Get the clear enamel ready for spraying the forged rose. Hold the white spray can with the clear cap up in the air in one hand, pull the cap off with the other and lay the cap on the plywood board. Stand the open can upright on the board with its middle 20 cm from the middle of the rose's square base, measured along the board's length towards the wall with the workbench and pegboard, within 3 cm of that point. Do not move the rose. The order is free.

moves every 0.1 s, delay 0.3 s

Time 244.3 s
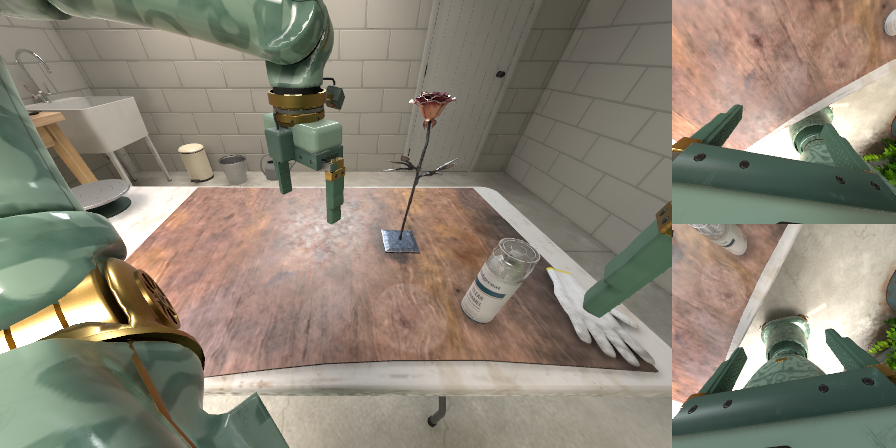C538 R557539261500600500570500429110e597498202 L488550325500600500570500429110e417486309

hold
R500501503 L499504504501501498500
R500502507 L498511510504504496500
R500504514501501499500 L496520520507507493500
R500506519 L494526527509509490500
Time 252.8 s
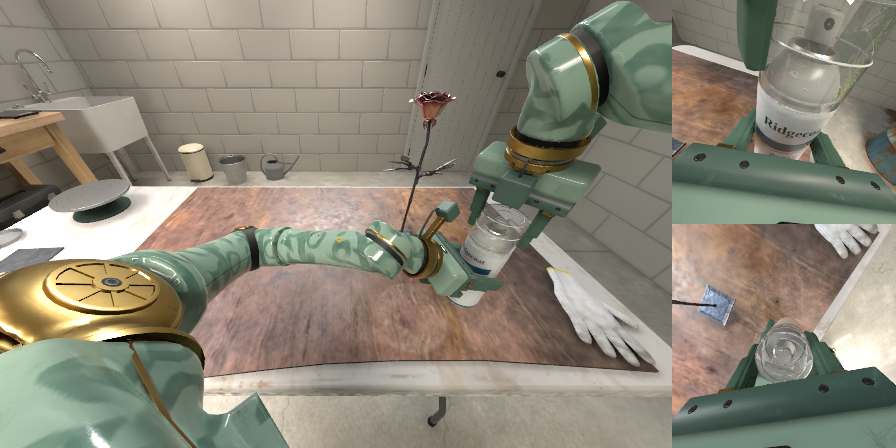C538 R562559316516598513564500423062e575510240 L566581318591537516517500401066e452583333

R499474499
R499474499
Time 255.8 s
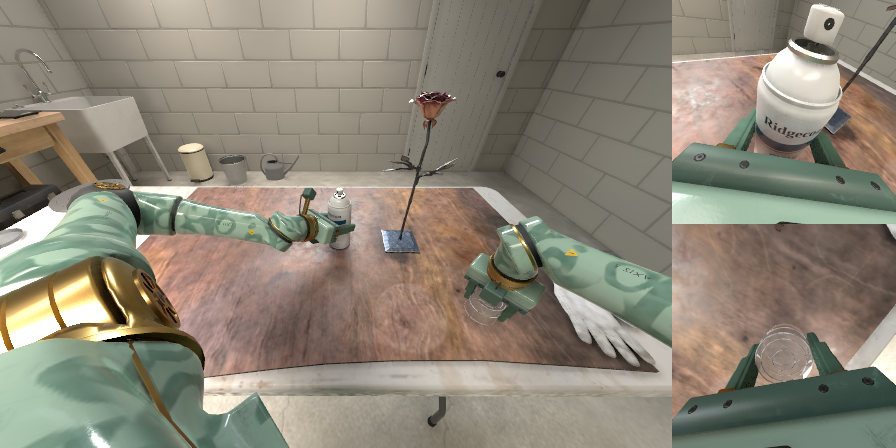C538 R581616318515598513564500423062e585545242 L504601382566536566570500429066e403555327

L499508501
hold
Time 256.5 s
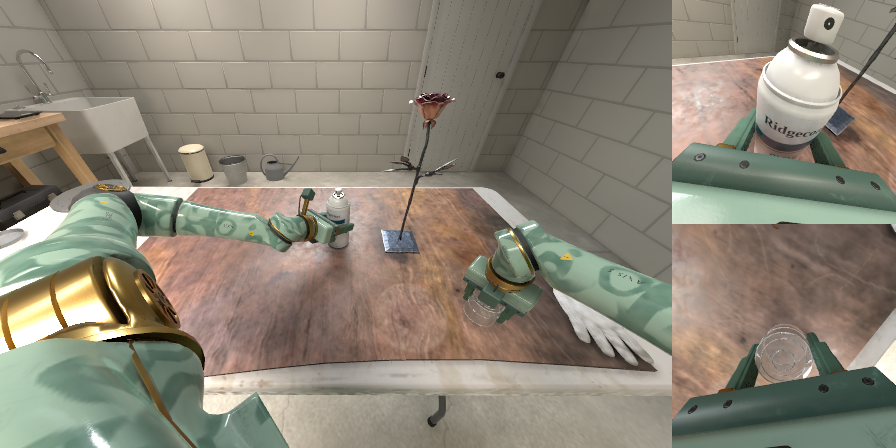C538 R581617319516598513563500423062e585546242 L504601382566536566571501429066e403555327

hold
R500500500 L500499500
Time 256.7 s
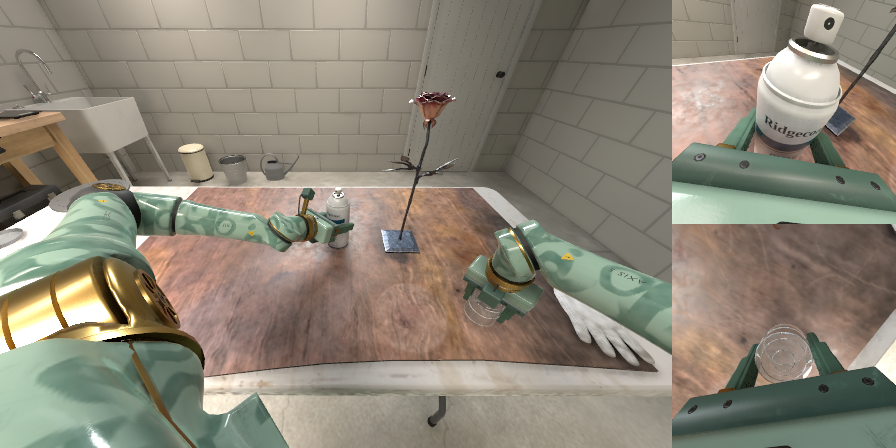C538 R581617318516598513563500423062e585545242 L503601382566536566571501429066e403555326

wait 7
R500499500500500500540 L500499499500500500540
R500499500500500500540 L500499499500500500540
R500500499500500500536 L500500499500500500540
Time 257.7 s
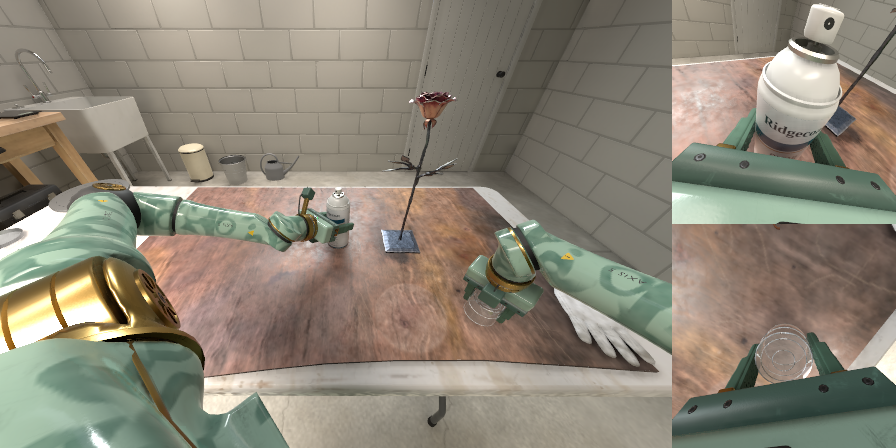C538 R581617318516598513563500423062e585545242 L503601382566536566571501429066e403554326

R500500499
R500499499 L499500499
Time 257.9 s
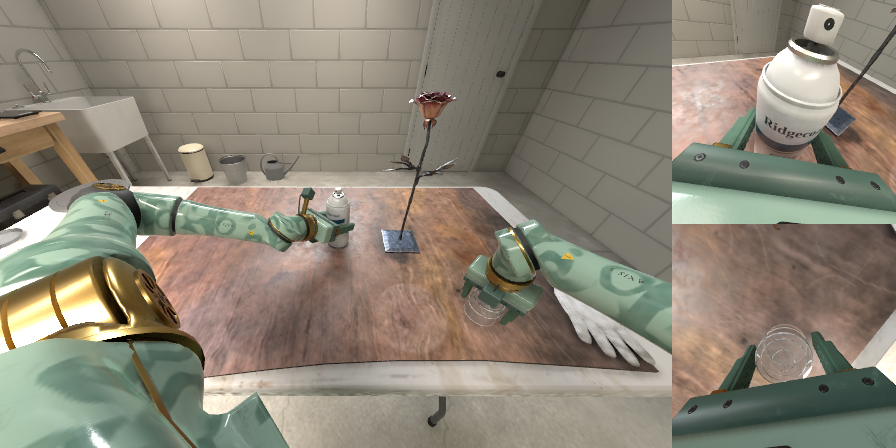C538 R581616318516598513563500423102e585545242 L503601382566536566571501429102e403554326

R498493499 L493502495499500500500
R496485497 L485504488498499500500
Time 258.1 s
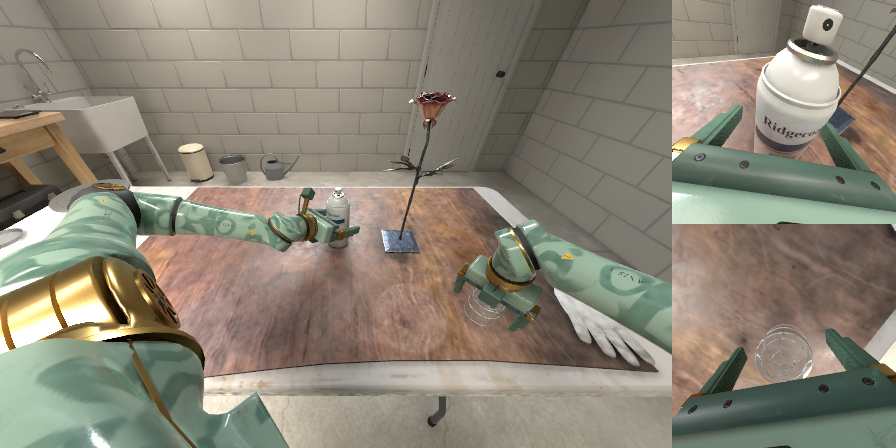C538 R581617318516598513563500423110e585545242 L504601382566536566571501429110e403555326

R495471495 L477499478
R494460494 L472490471
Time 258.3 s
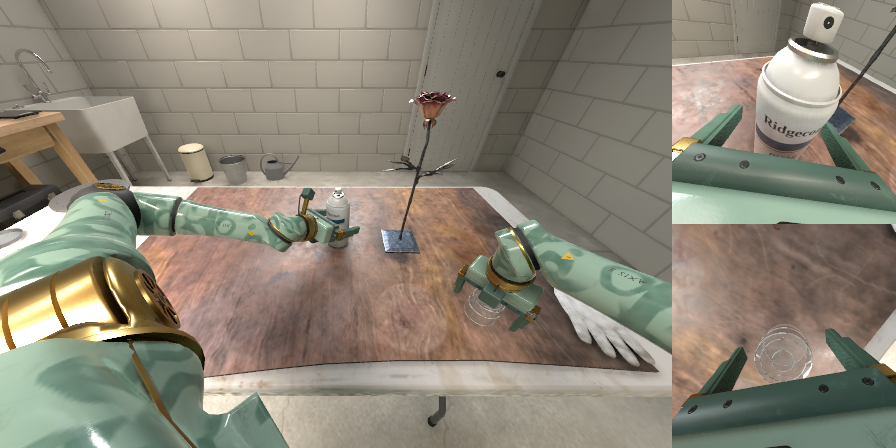C538 R581616318516598513563500423110e585545241 L502602381566536566571500429110e403553326

R494453494 L470481468e505430497
R493454494 L471476470e502437489
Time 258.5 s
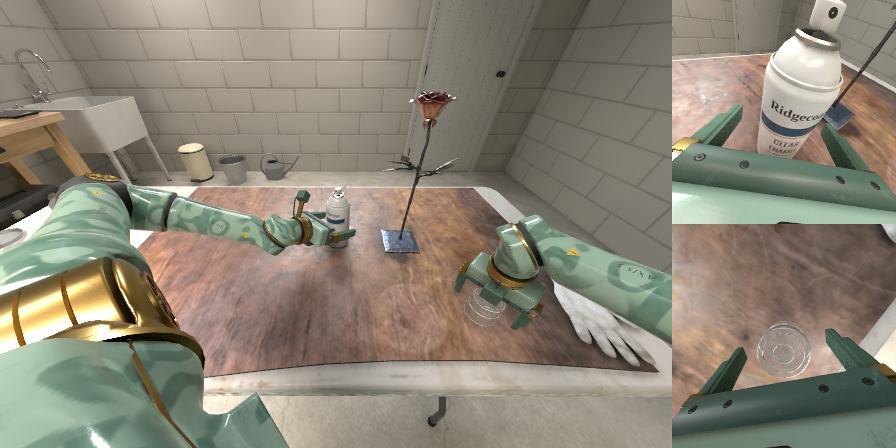C538 R580611317516598513563500423110e586541240 L498602377565537566571500430110e402545326

R494461495 L476476477e500452485
R495470496 L483479484
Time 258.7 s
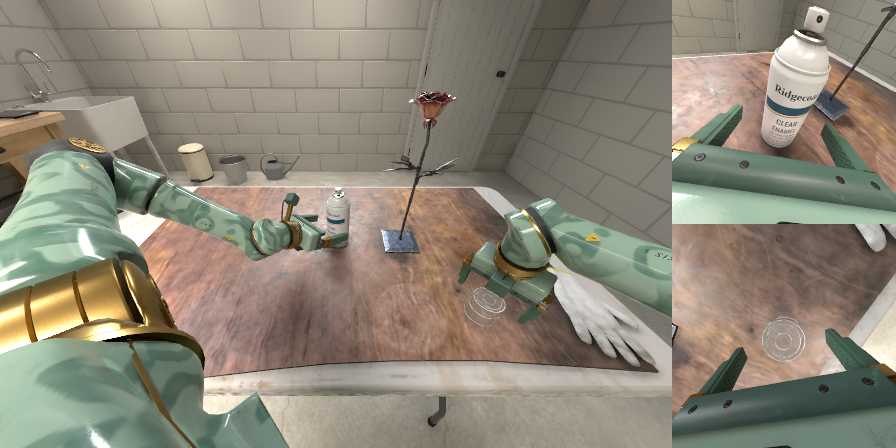C538 R579601316516598513563500423110e587535239 L492598371565537566571500430110e403529326

R497483498 L491487492
hold
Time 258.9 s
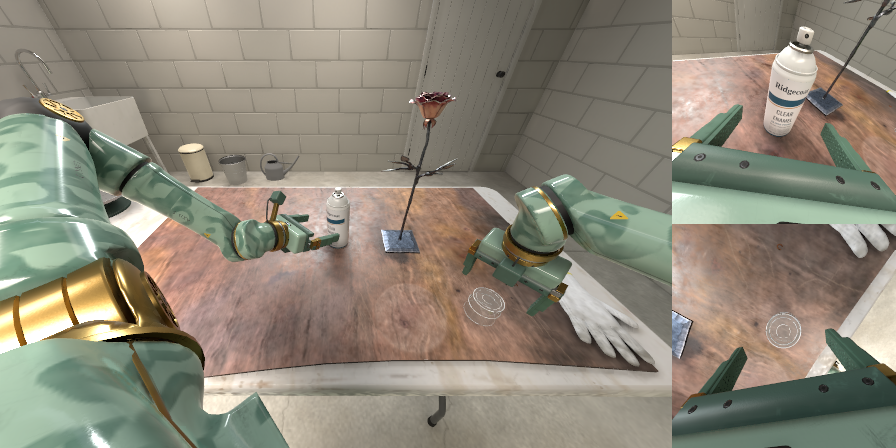C538 R578592315516598513563500423110e587529238 L487593366565537566571500430110e403519323

R500499500
hold
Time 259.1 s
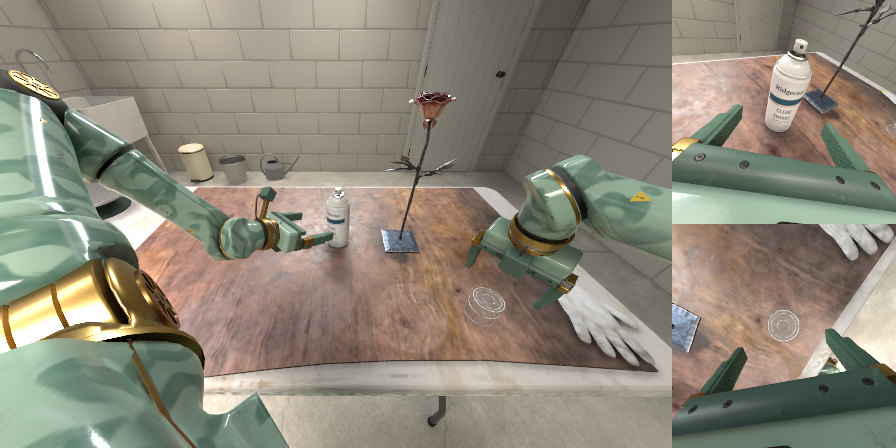C538 R577588315516598513563500423110e587527238 L485590364565537566571500430110e403514321

hold
hold
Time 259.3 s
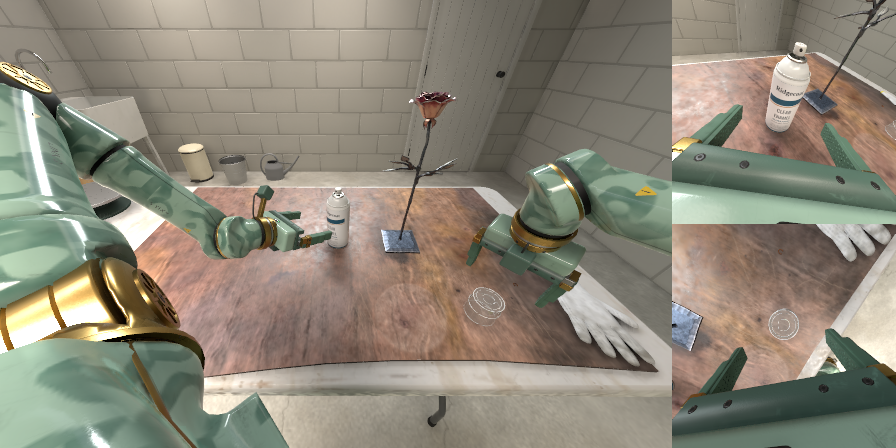C538 R577588315516598513563500423110e587527238 L485590363565537566571500430110e403514321

hold
hold
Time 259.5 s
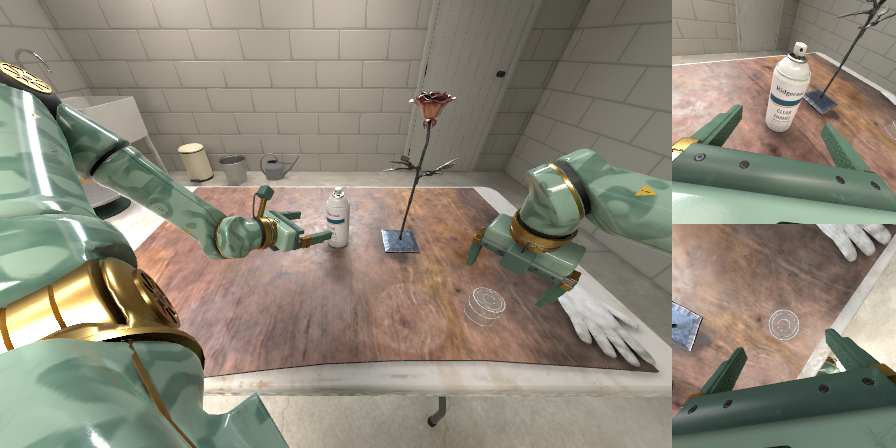C538 R577588315516598513563500423110e587527238 L485590364565537566571500430110e403514321

hold
hold
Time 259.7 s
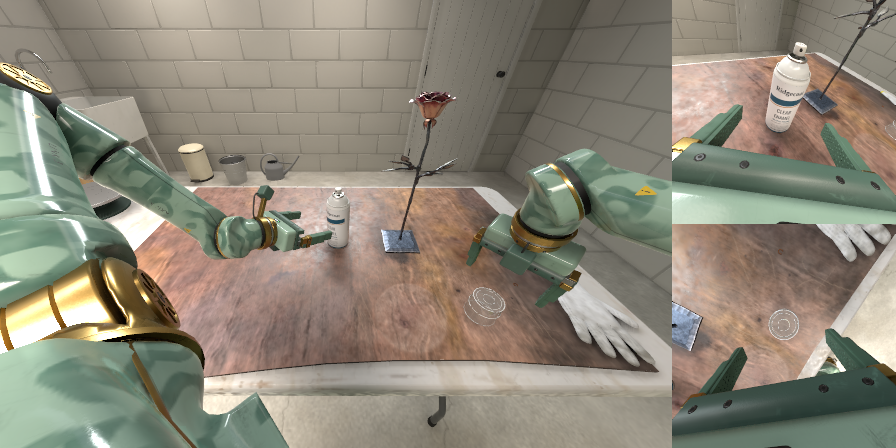C538 R577588315516598513563500423110e587527238 L485590364565537566571500430110e403514321

hold
hold
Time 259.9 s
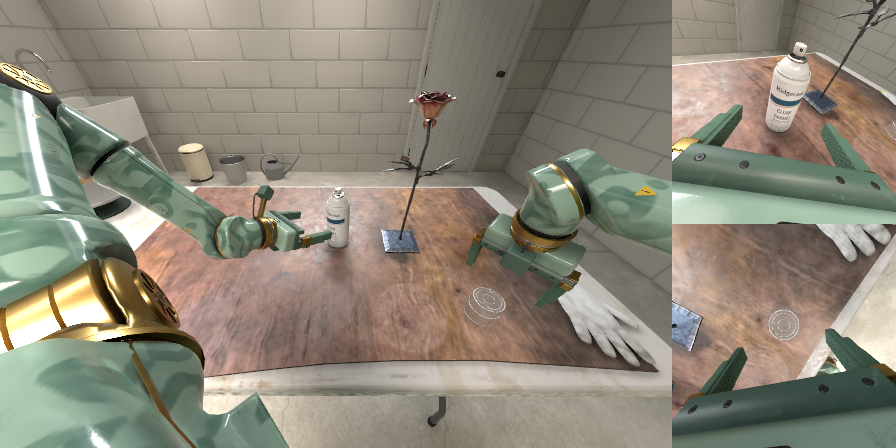C538 R577588315516598513563500423110e587527238 L485590364565537566571500430110e403514321

hold
hold
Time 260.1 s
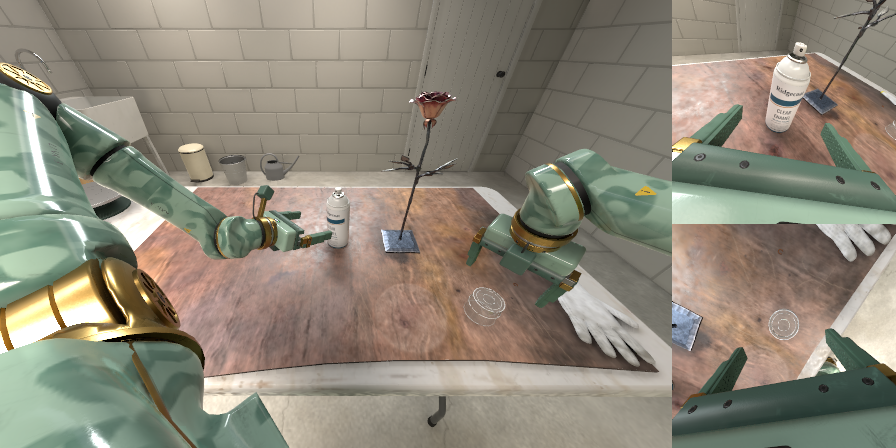C538 R577588315516598513563500423110e587527238 L485590364565537566571500430110e403514321

done
